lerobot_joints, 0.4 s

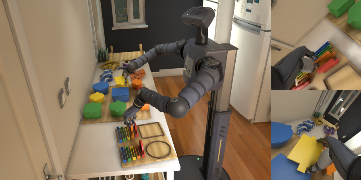R joints 53 65 -70 107 26 -103 127, 504 -464 115, 20 -19 -96, 8 -97 21, 96, tips 14 -12 123, 22 108 123, 4 103 126, -13 98 122, -28 101 104. L joints 77 44 -97 115 43 -74 79, 506 153 95, -10 5 -99, -99 0 10, 0, tips 15 -41 124, 22 -53 125, 7 -52 125, -10 -42 56, -22 -41 51. Torso joints 783. Base. Camera 563 1279 894, -7 -89 -45, -99 11 -5
{"right_j1.pos": 52.7, "right_j2.pos": 64.5, "right_j3.pos": -70.0, "right_j4.pos": 107.2, "right_j5.pos": 25.8, "right_j6.pos": -103.3, "right_j7.pos": 127.4, "right_grip.pos": 100, "right_thumb_x.pos": 14.1, "right_thumb_y.pos": -11.8, "right_thumb_z.pos": 122.7, "right_index_x.pos": 21.7, "right_index_y.pos": 107.9, "right_index_z.pos": 123.4, "right_middle_x.pos": 4.1, "right_middle_y.pos": 103.3, "right_middle_z.pos": 126.0, "right_ring_x.pos": -13.2, "right_ring_y.pos": 98.5, "right_ring_z.pos": 121.8, "right_little_x.pos": -27.9, "right_little_y.pos": 100.5, "right_little_z.pos": 104.4, "left_j1.pos": 76.8, "left_j2.pos": 44.4, "left_j3.pos": -97.3, "left_j4.pos": 114.8, "left_j5.pos": 42.7, "left_j6.pos": -74.0, "left_j7.pos": 78.7, "left_grip.pos": 0, "left_thumb_x.pos": 15.1, "left_thumb_y.pos": -41.2, "left_thumb_z.pos": 124.1, "left_index_x.pos": 22.4, "left_index_y.pos": -53.4, "left_index_z.pos": 124.7, "left_middle_x.pos": 6.6, "left_middle_y.pos": -51.9, "left_middle_z.pos": 125.3, "left_ring_x.pos": -9.9, "left_ring_y.pos": -42.4, "left_ring_z.pos": 56.2, "left_little_x.pos": -21.7, "left_little_y.pos": -41.4, "left_little_z.pos": 51.0, "t1.pos": 783.0, "forward.pos": 0.0, "left.pos": 0.0, "turn_left.pos": 0.0}

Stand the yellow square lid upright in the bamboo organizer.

{"right_j1.pos": 51.2, "right_j2.pos": 63.5, "right_j3.pos": -72.2, "right_j4.pos": 118.2, "right_j5.pos": 16.0, "right_j6.pos": -99.2, "right_j7.pos": 134.1, "right_grip.pos": 91, "right_thumb_x.pos": 15.0, "right_thumb_y.pos": 34.3, "right_thumb_z.pos": 123.8, "right_index_x.pos": 18.1, "right_index_y.pos": 76.4, "right_index_z.pos": 129.2, "right_middle_x.pos": 2.8, "right_middle_y.pos": 89.0, "right_middle_z.pos": 126.8, "right_ring_x.pos": -7.2, "right_ring_y.pos": 97.5, "right_ring_z.pos": 121.8, "right_little_x.pos": -27.7, "right_little_y.pos": 100.6, "right_little_z.pos": 104.5, "left_j1.pos": 76.8, "left_j2.pos": 44.4, "left_j3.pos": -97.2, "left_j4.pos": 114.3, "left_j5.pos": 43.0, "left_j6.pos": -73.8, "left_j7.pos": 78.4, "left_grip.pos": 0, "left_thumb_x.pos": 15.2, "left_thumb_y.pos": -40.0, "left_thumb_z.pos": 124.1, "left_index_x.pos": 23.6, "left_index_y.pos": -55.1, "left_index_z.pos": 124.7, "left_middle_x.pos": 6.1, "left_middle_y.pos": -53.8, "left_middle_z.pos": 125.3, "left_ring_x.pos": -10.0, "left_ring_y.pos": -42.6, "left_ring_z.pos": 55.9, "left_little_x.pos": -20.9, "left_little_y.pos": -40.6, "left_little_z.pos": 51.5, "t1.pos": 781.3, "forward.pos": 0.0, "left.pos": 0.0, "turn_left.pos": 0.0}
